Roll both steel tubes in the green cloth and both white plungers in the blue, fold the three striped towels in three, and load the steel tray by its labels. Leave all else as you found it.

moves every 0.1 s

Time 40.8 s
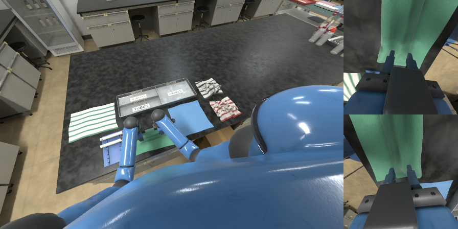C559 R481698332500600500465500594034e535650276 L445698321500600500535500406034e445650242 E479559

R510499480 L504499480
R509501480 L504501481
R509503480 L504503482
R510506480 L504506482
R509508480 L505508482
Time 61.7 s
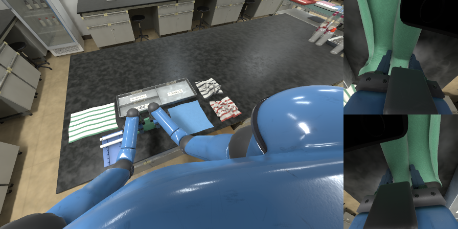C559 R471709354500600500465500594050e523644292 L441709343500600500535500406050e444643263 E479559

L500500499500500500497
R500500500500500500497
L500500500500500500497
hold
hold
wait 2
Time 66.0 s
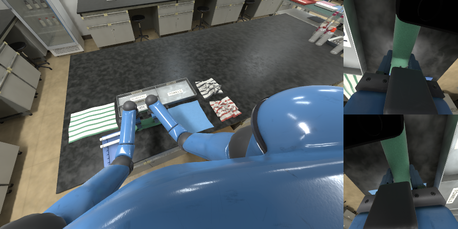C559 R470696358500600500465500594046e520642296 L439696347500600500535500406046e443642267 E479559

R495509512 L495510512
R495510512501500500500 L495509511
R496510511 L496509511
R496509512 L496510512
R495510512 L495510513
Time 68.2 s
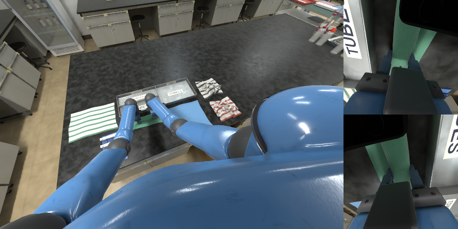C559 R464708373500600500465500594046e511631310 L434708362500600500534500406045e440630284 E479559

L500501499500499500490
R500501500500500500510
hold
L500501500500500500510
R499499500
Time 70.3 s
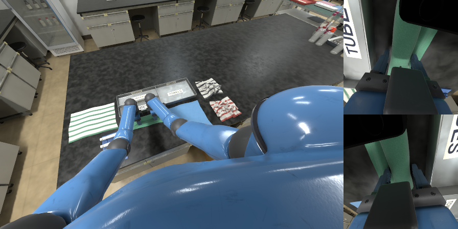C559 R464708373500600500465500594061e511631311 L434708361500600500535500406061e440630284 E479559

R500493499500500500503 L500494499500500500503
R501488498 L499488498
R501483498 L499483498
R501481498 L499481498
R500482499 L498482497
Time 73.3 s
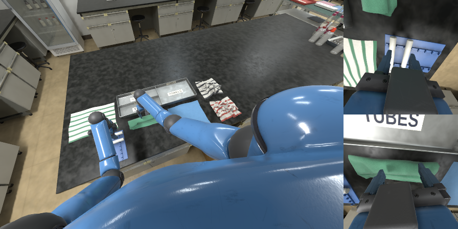C559 R450698371500600500583500556093e502625313 L401690324500600500535500406049e433647252 E479559

R496504501500510500500 L495500489
R496505500500509500500 L495500490
R496505501500509500500 L496500491500500500497
R497506500500508500500 L496500491
R498507500500507500500 L497500491
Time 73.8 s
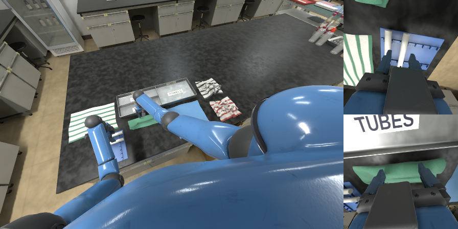C559 R448701372500600500591500541093e500621315 L399690319500600500535500406048e434648249 E479559

R498505500500506500500 L498499493
R498504501500504500500 L498499496
L499500498
R500500500 L500500499
hold
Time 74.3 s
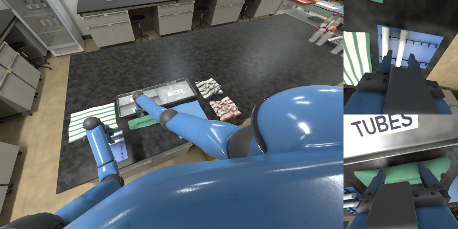C559 R447703372500600500594500535093e498618316 L398690317500600500535500406046e434648247 E479559

hold
hold
hold
R500500499
R501501498
R501502497
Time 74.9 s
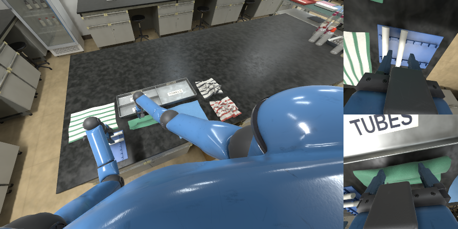C559 R447703371500600500594500535093e499619316 L398690317500600500535500406046e434648247 E479559

R501502498
R501502499
R501503500
R500503500
hold
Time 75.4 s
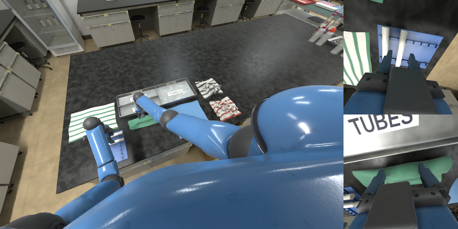C559 R447704371500600500594500535093e498619316 L398690317500600500535500406046e434648248 E479559

R501503498
R502503497
R502502495
R503503494
R503502494
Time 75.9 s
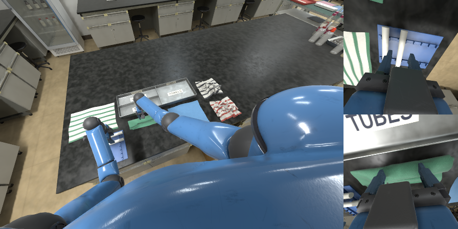C559 R448704369500600500594500535093e500622314 L398690317500600500535500406046e434648248 E479559

R503502493
R503502493
R503502493500501500500
R503503493
R503503492
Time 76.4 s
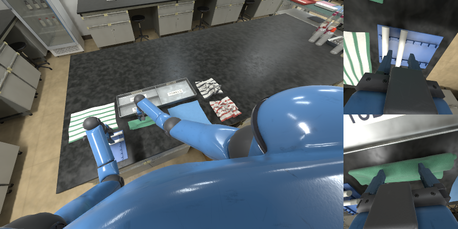C559 R449704366500600500594500534093e502627310 L398690317500600500535500406046e434648248 E479559

R503502492
R503502493
R503503493
R503502492
R504502491
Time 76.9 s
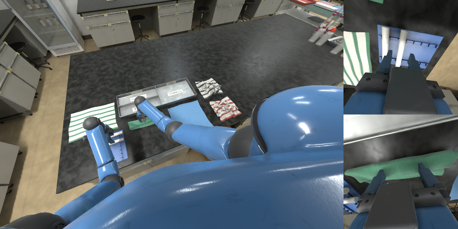C559 R450704362500600500594500534093e505630306 L398690317500600500535500406046e434648248 E479559

R504502492
R503502493
R503502492
R503502492
R503502492
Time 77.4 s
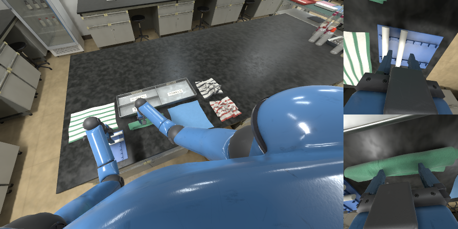C559 R452704358500600500594500534093e508634303 L398690317500600500535500406046e434648248 E479559

R503502493
R504503493
R504503492
R503503492
R503503494
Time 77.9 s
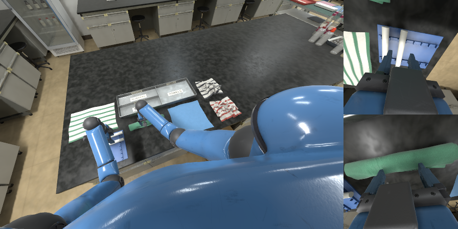C559 R453704355500600500594500534093e510637300 L398690317500600500535500406046e434648248 E479559

R503503494
R503502494
R503503493
R502503494
R502503497
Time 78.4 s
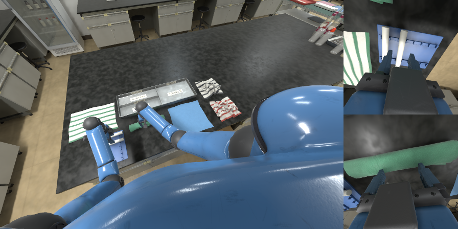C559 R454704353500600501594500535093e512638298 L398690317500600500535500406046e434648248 E479559

hold
hold
R500499500
R500496501
R499495503
R498495506500499500500
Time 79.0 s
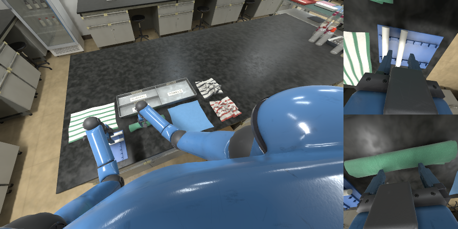C559 R454702353500600500594500534093e512638297 L398690317500600500535500406046e434648247 E479559

R496496511
R494498516
R495500514
R496502510
R498504506
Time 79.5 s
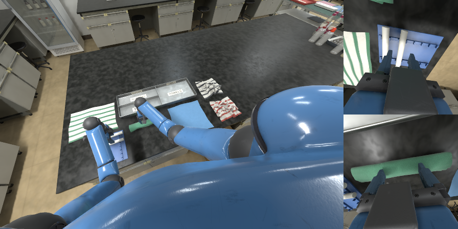C559 R452702359500600500594500535093e508633303 L398690317500600500535500406046e434648247 E479559

R499505504
hold
hold
hold
hold
R500501500
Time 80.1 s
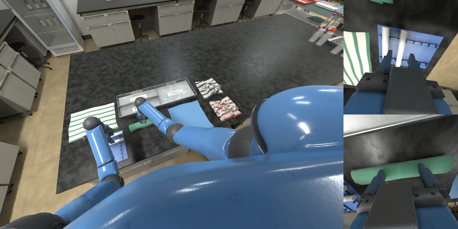C559 R451704360500600500594500535093e507633304 L398690317500600500535500406046e434648247 E479559

R500502500
R500502500
hold
hold
R501502499
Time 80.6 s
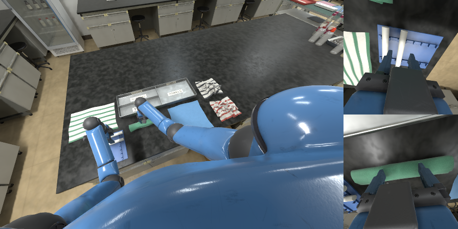C559 R451704361500600500594500535093e506632305 L398690317500600500535500406046e434648248 E479559

R501503497
R502502495
R503502494
R503502494
R503502493
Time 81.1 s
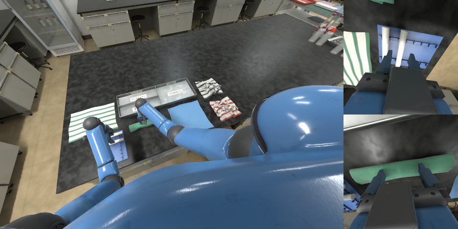C559 R452704358500600500594500535093e508634303 L398690317500600500535500406046e434648248 E479559

R503503493
R503503492
R504502492
R504502492
R503502492
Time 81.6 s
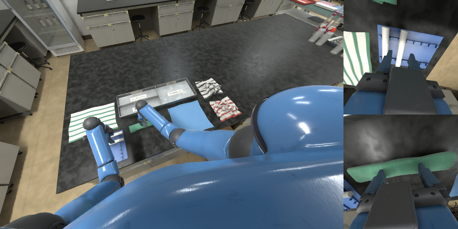C559 R453704355500600500594500535093e510637299 L398690317500600500535500406046e434648248 E479559

R503503492
R504503492
R504503491
R504502492
R503502493
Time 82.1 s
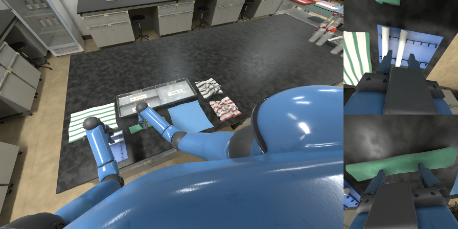C559 R455704351500600500594500535093e513639296 L398690317500600500535500406046e434648248 E479559

R503502493
R503502493
R503502493
R503502493
R503502494
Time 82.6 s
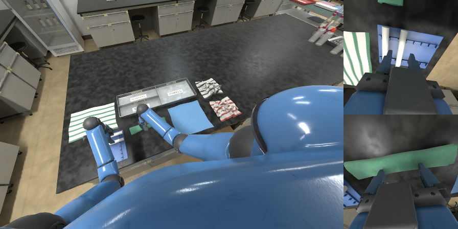C559 R456704347500600500594500535093e515641294 L398690317500600500535500406046e434648248 E479559

hold
hold
hold
R501495500 L495505498
R501489500499501499497 L490510496
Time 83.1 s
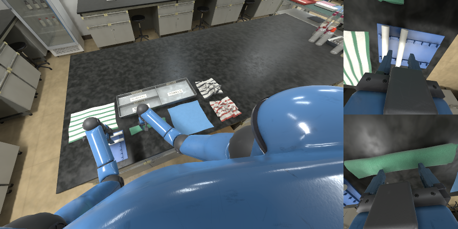C559 R456702347500600500594500535093e515641293 L396691316500600500535500406046e434648247 E479559

R502485501 L489513495500499500500
R502483501500500500495 L490514496
R504486501500499500500 L493513497
R506490502500498500497 L497511498
R509492503500494500500 L499511499
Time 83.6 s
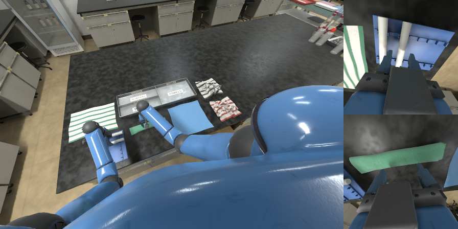C559 R459695348500600500593500537085e516642293 L393698315500600500536500407046e433648246 E479559

R512493504500491500496 L500510499
R514493505500488500500 L500510500
R517493505500486499495 L499510500
R519494506500485499500 L499509500
R519495506500484500497 L500508499
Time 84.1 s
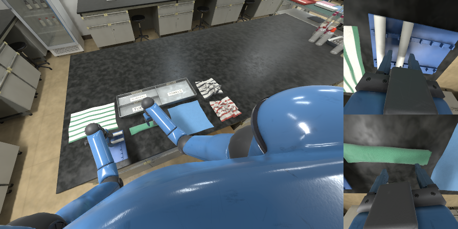C559 R467692351501600500581499559073e520643292 L392704314500600500536500407046e433648246 E479559

R518496506500484500500 L500507499
R516497505500485500500 L500505500
R514497505500488500500 L500504500
R511498504500490500500 L500503500
R507499502
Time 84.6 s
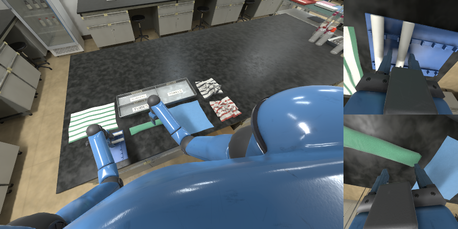C559 R475690353500600500564500577073e524644292 L392706314500600500536500407046e433648246 E479559

R502500500500498499497
hold
R500500500500500500500
hold
L500500500
hold
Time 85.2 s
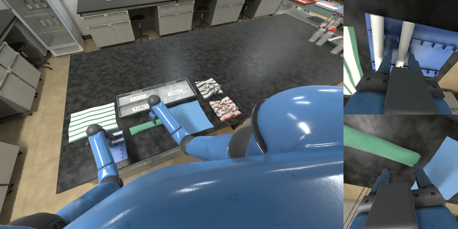C559 R475690353501600500564500577070e524645292 L392707314500600500536500407046e433648246 E479559

hold
L500500500500500500469
hold
hold
L500499500
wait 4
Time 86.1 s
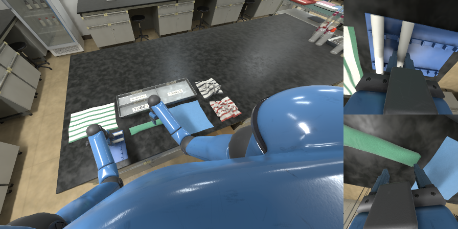C559 R475690353501600500564500577070e524645292 L392706314500600500536500407022e433648246 E479559

R502500503500496500496 L500495500
R504500507500491500491 L500491500
R506500510500488500500 L501488500
R508500512500487500485 L501486500
R509500513500485500500 L501486501
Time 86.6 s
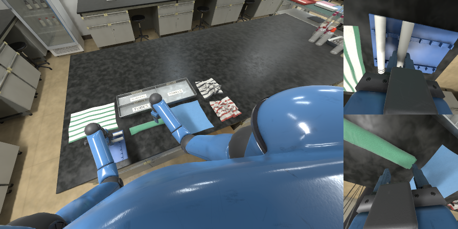C559 R478691357501600500550500586055e524644294 L392702314500600500536500407022e433648246 E479559

R509500514500484500495 L501487501
R510500515500484500500 L502489501
R510500515501485500497 L502491501
R511501516501485500500 L505493502
R512501518500485500496 L508495504
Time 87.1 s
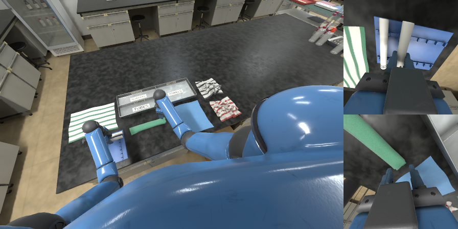C559 R483691366501600501522499597047e525642298 L394696315500600500535500407022e433648247 E479559

R515501520500485500500 L514496506
R516502521500484500497 L520496509
R517503522500484500500 L525497511
R517503523500484500497 L527497512
R517502523501484500500 L529497513
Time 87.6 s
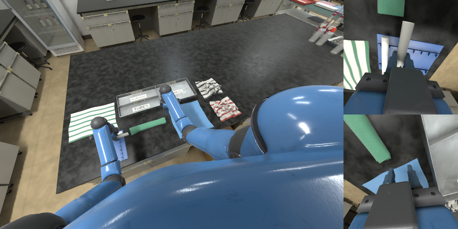C559 R492692377500600500492500600037e526639306 L405694320500600500536500407022e436648248 E479559

R516502522501485500500 L530497514
R515502521500487500500 L529498513500501500500
R514502519500488500497 L526498512
R512502515500490500500 L522498510
R509502512501493500500 L518499508
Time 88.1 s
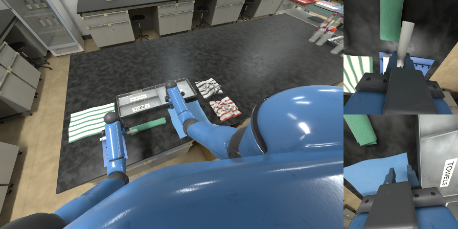C559 R500694388500600500468500595034e528635313 L419694327499600500535500406022e439648251 E479559

R504500506 L510499504
R502499501500499500500 L503499501
R500499500
hold
B500499499
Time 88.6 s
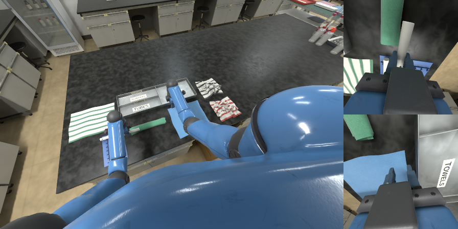C559 R501694390500600500465500594034e528635315 L422693328500600500535500406022e440648251 E479559

B500493496
B500481491
B500468485
B499458479
B499450474
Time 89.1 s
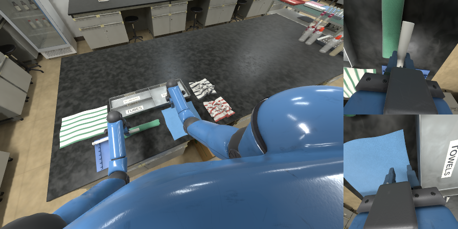C559 R502694390501600501465500594034e530635315 L423694328500600500535500406022e441648252 E479559

B499446472
B499447473
B498452476
B499459479
B499469483
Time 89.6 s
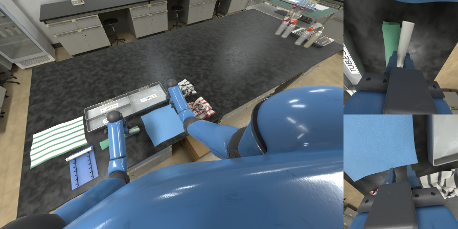C559 R500694390500600500465500594034e527635314 L422693328499600500535500406022e439648251 E479559

B500481489
hold
hold
hold
hold
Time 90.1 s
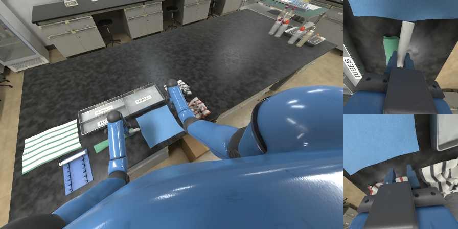C559 R501694390500600500465500594034e529635315 L423694328500600500535500406022e440648251 E479559

hold
R503500501500500500500
hold
hold
hold
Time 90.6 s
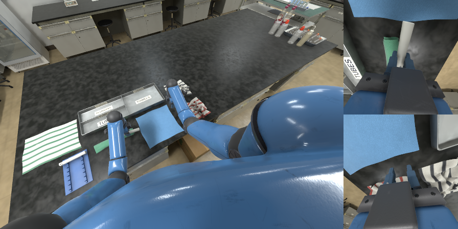C559 R501694390500600500465500594034e527634314 L422693328499600500535500406022e439648251 E479559

hold
L507500504500498500500
L515500509500497500500
L519500512500496500500
L521500513500496500500
